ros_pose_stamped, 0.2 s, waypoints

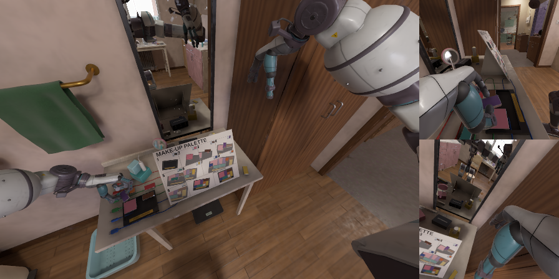R 613 -322 535, 0 0 -100, 100 0 0, 119, tips 21 -14 152, 30 130 154, 6 130 155. L 529 321 84, -37 -35 -86, -49 86 -14, 11, tips 25 -34 134, 27 -78 136, 8 -55 79. Base. Camera 146 -18 760, 70 -16 -70, -22 -97 0
right_pose: {position: {x: 0.6135, y: -0.3216, z: 0.5353}, orientation: {x: 0.707, y: 0.708, z: -0.001, w: 0.000}}
right_gripper: {position: 0.1190}
right_thumb: {thumb_x: 0.0213, thumb_y: -0.0136, thumb_z: 0.1519}
right_index: {index_x: 0.0300, index_y: 0.1296, index_z: 0.1536}
right_middle: {middle_x: 0.0057, middle_y: 0.1303, middle_z: 0.1545}
left_pose: {position: {x: 0.5290, y: 0.3215, z: 0.0838}, orientation: {x: 0.231, y: -0.936, z: 0.130, w: 0.231}}
left_gripper: {position: 0.0115}
left_thumb: {thumb_x: 0.0246, thumb_y: -0.0344, thumb_z: 0.1342}
left_index: {index_x: 0.0266, index_y: -0.0775, index_z: 0.1356}
left_middle: {middle_x: 0.0085, middle_y: -0.0550, middle_z: 0.0787}
base: {forward: 0.0000, left: 0.0000, turn_left: 0.000}

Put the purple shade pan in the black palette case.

right_pose: {position: {x: 0.6139, y: -0.3224, z: 0.5350}, orientation: {x: 0.707, y: 0.707, z: 0.000, w: 0.000}}
left_pose: {position: {x: 0.5118, y: 0.2721, z: 0.0439}, orientation: {x: 0.089, y: -0.958, z: 0.105, w: 0.250}}
left_gripper: {position: 0.0000}
left_thumb: {thumb_x: 0.0256, thumb_y: -0.0455, thumb_z: 0.1292}
left_index: {index_x: 0.0283, index_y: -0.0668, index_z: 0.1306}
left_middle: {middle_x: 0.0084, middle_y: -0.0551, middle_z: 0.0787}
base: {forward: 0.0003, left: -0.0005, turn_left: 0.000}
